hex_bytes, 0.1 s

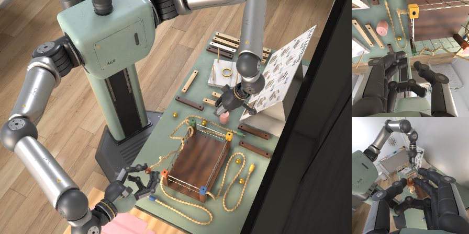R -145 1013 439, 61 22 76, 68 34 -65, 11, tips 0 -15 145, 23 24 147, 0 13 148, -23 -21 97. L 92 1211 774, -44 89 14, -55 -14 -82, 15, tips 0 16 145, 23 -20 147, 0 -16 147, -23 22 98. Base. Camera 1442, -5 85 52, 100 6 0

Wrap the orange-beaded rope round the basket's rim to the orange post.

8157FF7F1800800800FFF800800800800800800800800800800800800800800800800800800E2C800800800800800800800800800800800800800800800
